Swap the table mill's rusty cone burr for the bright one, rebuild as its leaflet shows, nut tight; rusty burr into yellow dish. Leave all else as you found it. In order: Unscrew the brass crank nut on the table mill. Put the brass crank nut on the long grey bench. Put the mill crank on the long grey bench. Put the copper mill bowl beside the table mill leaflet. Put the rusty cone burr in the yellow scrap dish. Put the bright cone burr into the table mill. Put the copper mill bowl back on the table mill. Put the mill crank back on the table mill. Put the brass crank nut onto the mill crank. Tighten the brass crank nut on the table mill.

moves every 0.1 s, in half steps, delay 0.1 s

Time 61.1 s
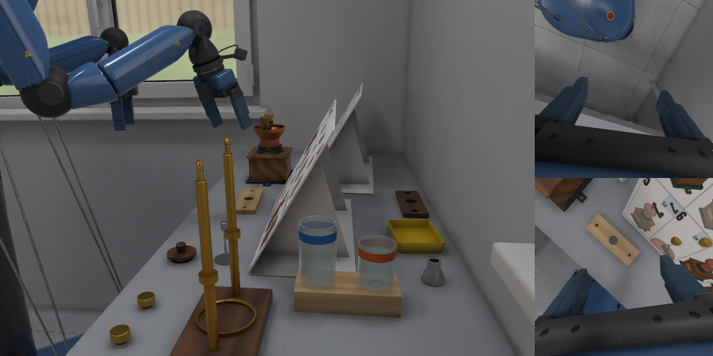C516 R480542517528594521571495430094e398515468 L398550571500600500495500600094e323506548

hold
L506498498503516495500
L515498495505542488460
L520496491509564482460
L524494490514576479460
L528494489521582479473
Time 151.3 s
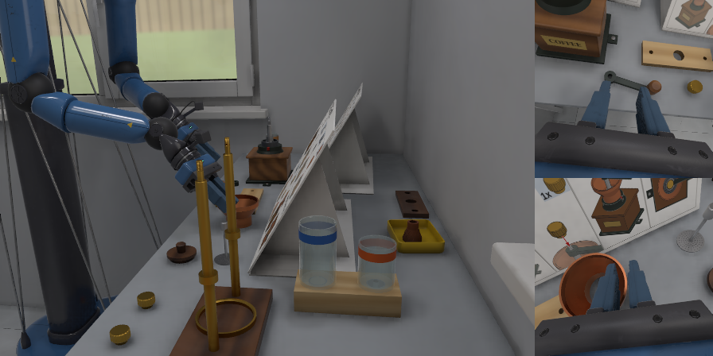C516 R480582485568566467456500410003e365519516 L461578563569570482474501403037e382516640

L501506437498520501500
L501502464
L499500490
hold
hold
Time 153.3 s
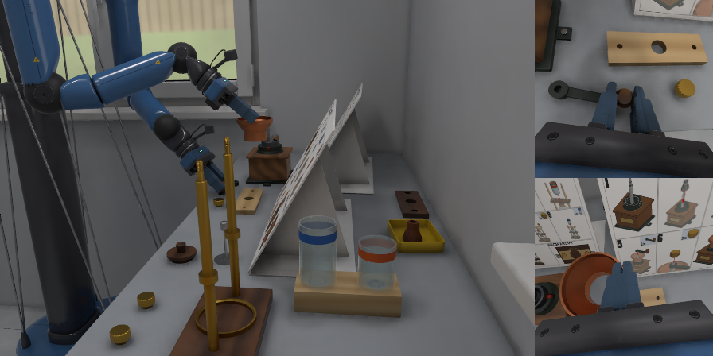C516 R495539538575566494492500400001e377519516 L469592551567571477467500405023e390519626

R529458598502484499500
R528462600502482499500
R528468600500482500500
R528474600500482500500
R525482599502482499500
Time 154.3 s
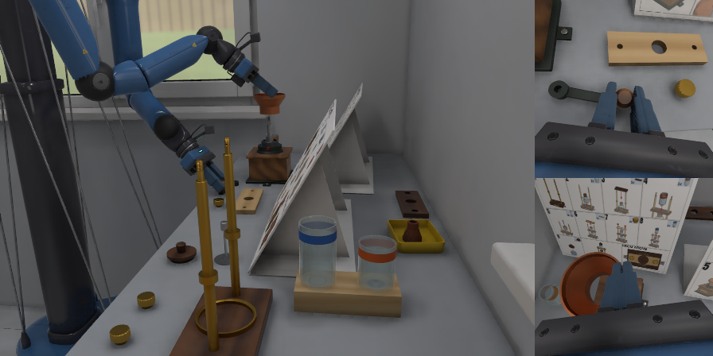C516 R506532578574566512516500401001e397514530 L469592551567571477467500405023e390519626

R499504498
hold
hold
R498510501498500501500
R496524501496500501500
R496546501
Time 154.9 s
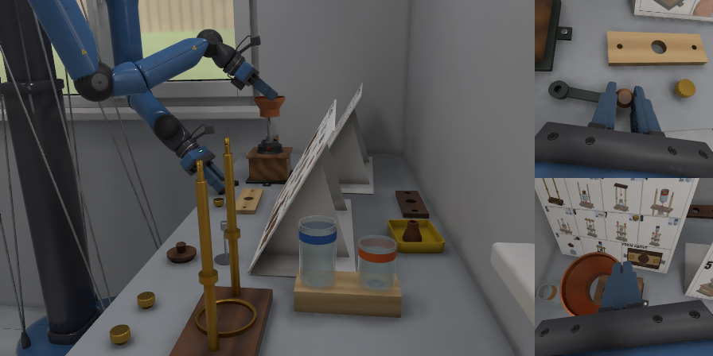C516 R506535578574566511516499401001e397515530 L469592551567571477467500405023e390519626

R498564501
R500564500
R500554500
R498540501
R497528499
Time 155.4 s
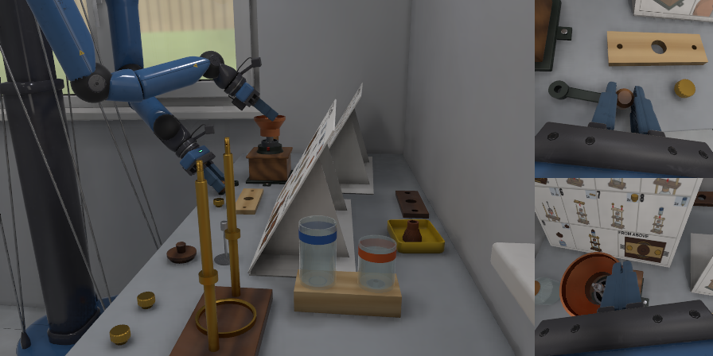C516 R506550578574566511516498401001e395515529 L469592551567571477467500405023e390519626

R497522499
R500520500
R500510500
hold
hold
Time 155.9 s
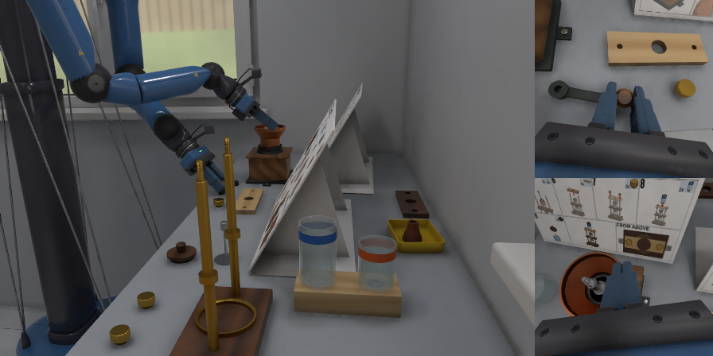C516 R506555578574566511516498401001e395515529 L469592551567571477467500405023e390519626

hold
R500500500500500500521
hold
hold
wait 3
R491486499
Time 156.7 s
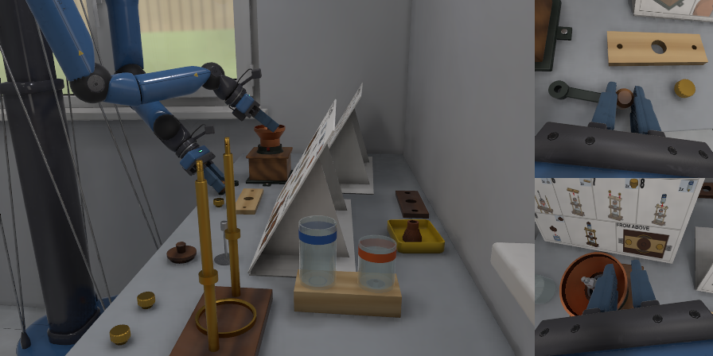C516 R506555578574566511516498401022e395515529 L469592551567571477467500405023e390519626

R476460497
R464448484500502506500
R459452463499506517500
R453466439500510525520
R445480421500512532500
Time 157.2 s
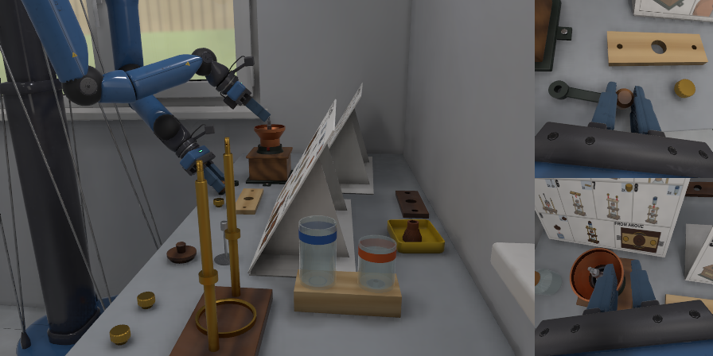C516 R498545573569572509513500401022e390517525 L469592551567571477467500406023e390519626

R442500411500512534500
R442520409501512535500
R443538413499512536500
R444554417499512536500
R448568424499514536500
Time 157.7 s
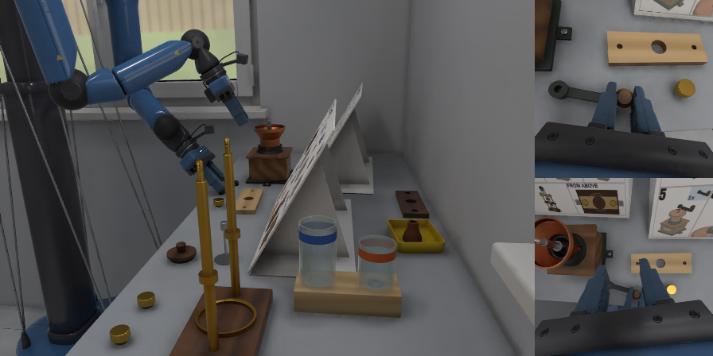C516 R482549549543590503502503400042e384518519 L469592551567571477467500405023e390519626

R453576431499514536500
R457582438501512535500 L500494500
R460588446501512535500 L500480500
R465582455500512532500 L501456502
R473570467500510525500 L500430506500496500500
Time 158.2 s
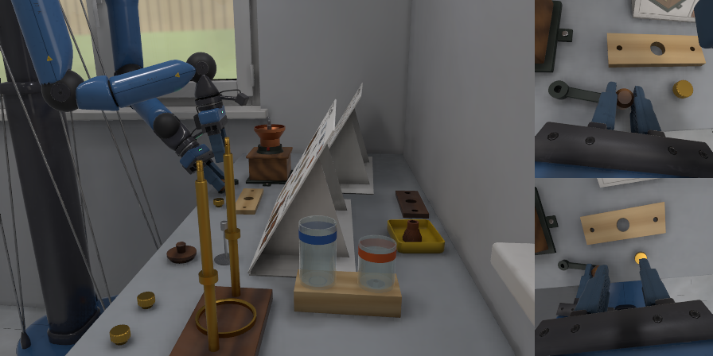C516 R469572532511599500489502401042e385518517 L469589551567571477467500405023e388519628

R483550478500506519500 L502412512500492500500
R491522490 L503404516500490500500
L510404524502490499500
L516406531502490499500
L525410534499490498500
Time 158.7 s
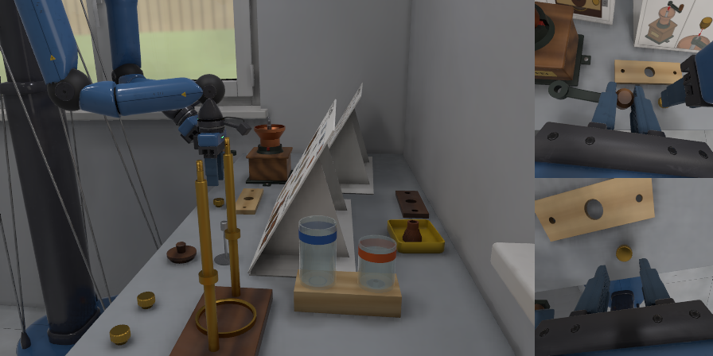C516 R466580528500600500485500401042e387518517 L470564556568571482474500403023e385518633

L539414536499492498500
L554424537500492500500
L567434533502490499500
L577450526502490499500
L587462516500490500500
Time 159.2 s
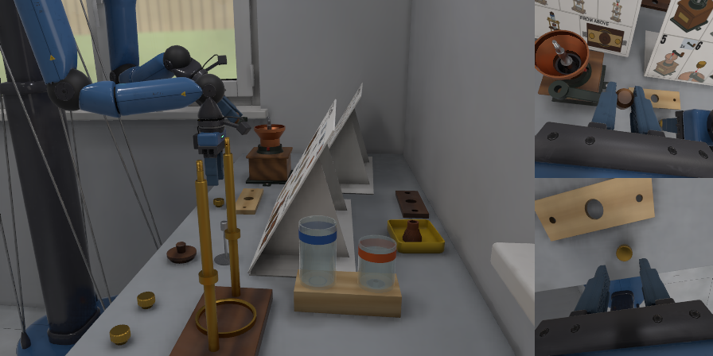C516 R466580528500600500485500401042e387518517 L484543566570571487482500402023e388519625

L581478510500492500500
L562492503501494497500
L536506501501496497500
L513514500
L500514500
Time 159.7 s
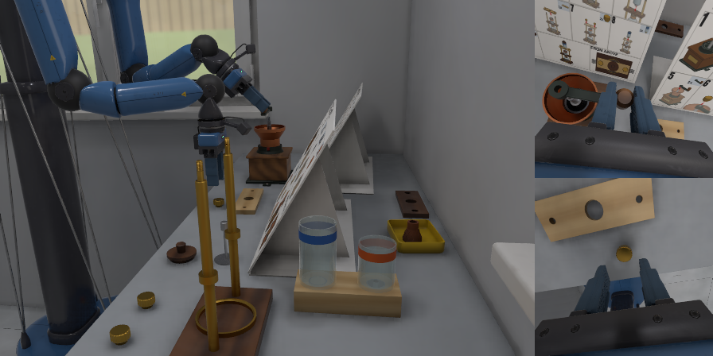C516 R466580528500600500485500401042e387518517 L501541567570571492488500401023e397519618

L498508501
L500502500
hold
hold
R506528498 L499510498501500502500
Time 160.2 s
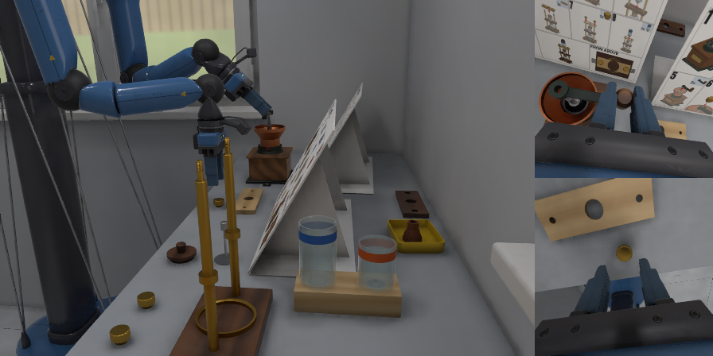C516 R466580528500600500485500401042e387518517 L501542567570570492488500401023e397519618

R508558498498502501500 L499520498
R506570498 L500522500499500503500
R502564499500500500460 L499522503
R500538500500500500460 L498520501502500499500
R500512500500500500460 L497518499506500498500
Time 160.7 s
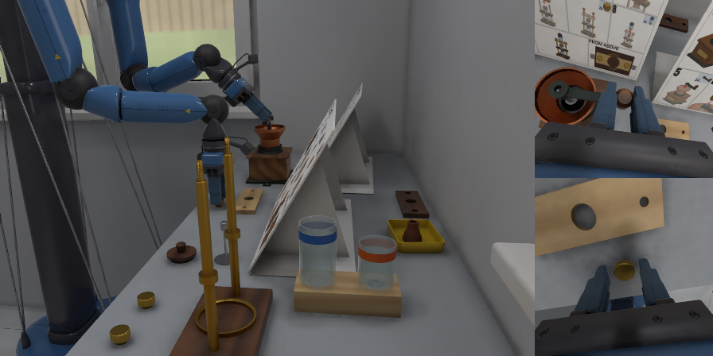C516 R467595527499600499484499401042e391517517 L501547567569572492488500401023e397519618

L499518498510500499500
L499514498512500498500
R498498501500500500469 L499508498510500499500
hold
hold
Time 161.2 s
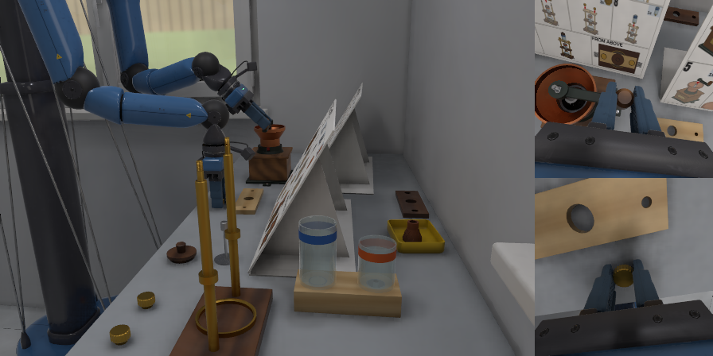C516 R467596528499600499484499401027e391517517 L501551567570571498489509401023e398519617

hold
hold
hold
hold
L500500500500500500515
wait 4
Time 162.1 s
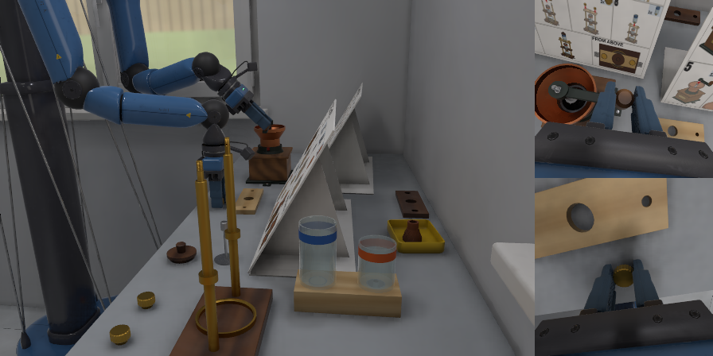C516 R467596528499600499484499401027e391517517 L501551567570571498489509401038e398519617

hold
L496492499
R500500500 L487478500
L484470501
L482470502
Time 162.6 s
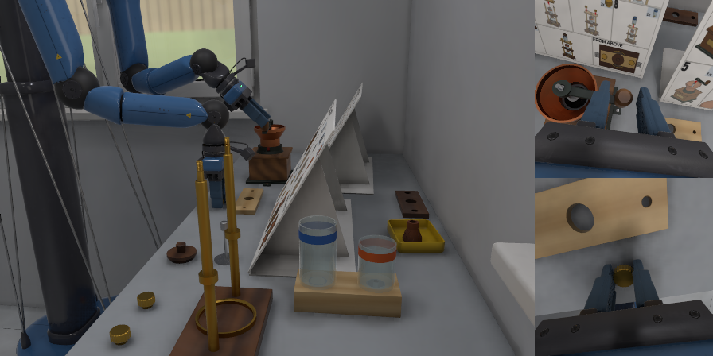C516 R467596528499600499484499401027e391517517 L499547567570571498489508401038e397519618

R500492500 L475474508500498500500
R500480500 L463478522500494500500
R499456504500496500500 L449482537500490500540
R500426513500492500500 L437484554500486500540
R504408526500488500500 L433486566500484500540
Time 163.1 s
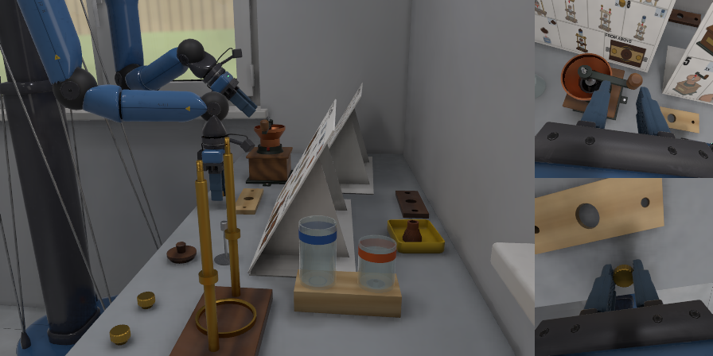C516 R468586529500600500487500401027e389518517 L487542575570571503496508400038e388519625

R506406540500486500500 L433486572500484500540
R513410553500486500500 L438486574500484500540
R521416560501486502500 L443486579500484500540
R528422567501486502500 L449486583502484499528
R531428572500486500500 L456484585502484499500
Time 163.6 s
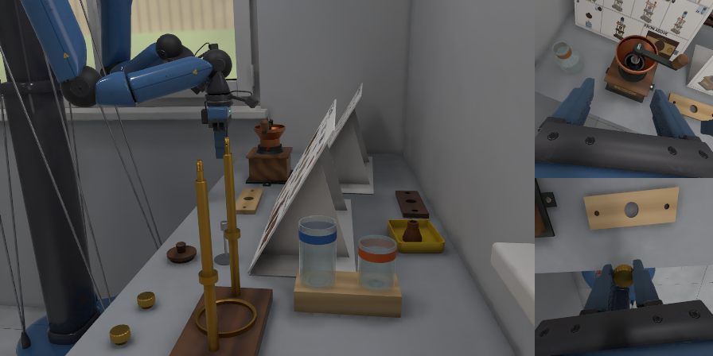C516 R472562543500600499500499400027e396516521 L470537596569571513510508401080e372514640

R534434573500486500500 L460484580500484500500
R539440576501486502500 L464486566500486500500
R544446578500486500500 L474490542500490500500
R548452579502486499500 L489496518
R553458580502486499500
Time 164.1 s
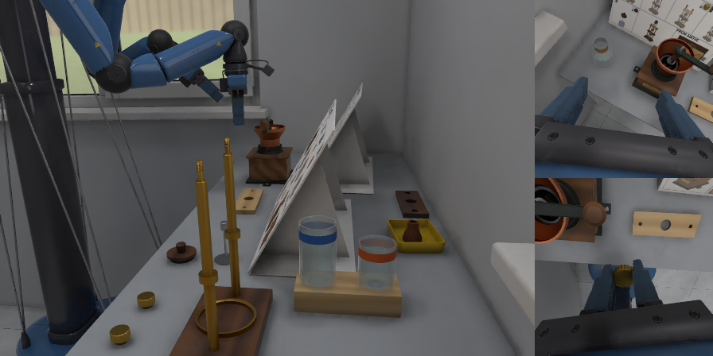C516 R483546565500600499514499401027e413508533 L462534611567571520521508402094e360509646

R557464580500486500500
R559472580500486500500
R560482577502486499500
R552498563501488497500
R537516545501492497500
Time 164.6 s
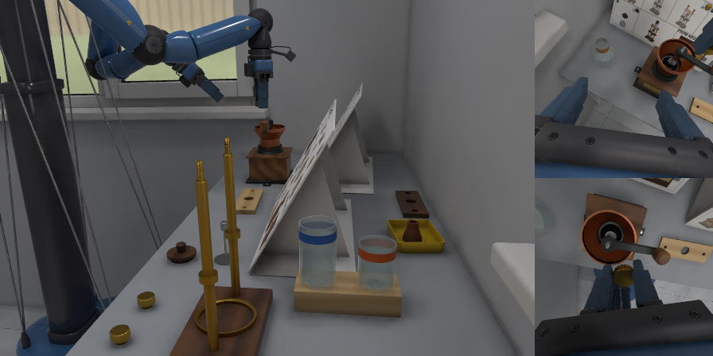C516 R499541586499600499527499404027e430491547 L463534611567571520521508402094e360509645

R522526524502494499500
R509526508
R502520499
R499510498
hold
